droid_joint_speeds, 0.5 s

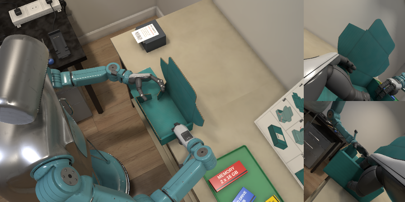R joints 44 30 -35 72 100 -76 -80, 500 -139 35, -1 38 -93, -2 93 38, 4, tips 15 38 122, 20 56 125, 4 57 125. L joints 11 16 -15 89 109 -37 -12, 491 60 78, 3 -100 -8, -99 -2 -11, 70, tips 19 -5 125, 21 -90 126, 5 -90 125. Torso joints 281. Base. Camera 267 -524 1209, 16 44 -89, 90 -44 -6

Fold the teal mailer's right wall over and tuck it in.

[0.23, 0.04, -0.39, 0.26, -0.51, 0.05, 0.55, 1.00, 0.000, 0.000, 0.000, -0.001, -0.002, -0.002, 0.000, 0.000, 0.000, 0.00, 0.00, 0.00, -0.01, 0.00, 0.00, -0.01, 0.27, 0.000, 0.000, 0.000, 0.000, 0.000, 0.000, 0.000, 0.000, 0.000, 0.001, 0.000, 0.000, 0.000]
